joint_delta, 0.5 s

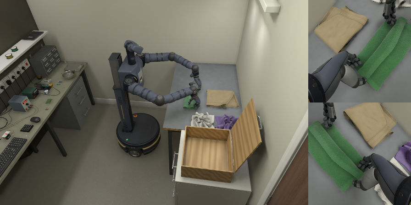R joints 83 27 -83 64 87 -76 19, 634 -143 45, -43 1 -90, 85 33 -40, 45, tips 15 17 124, 21 77 126, 4 77 125, -13 77 122, -28 80 109. L joints 86 21 -88 62 90 -74 23, 634 91 45, -43 0 -90, -85 33 41, 45, tips 15 -17 124, 21 -77 126, 4 -77 125, -13 -78 122, -27 -80 110. Torso joints 590. Base. Camera 672 -1756 1517, -18 72 -67, 98 19 -7

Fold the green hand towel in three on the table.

R486596475741307628681502t500499500i500501500m500501500r500501500l500501500 L511587453740297627709502t500502500i500499500m500499500r500499500l500499500 T503 B500500500
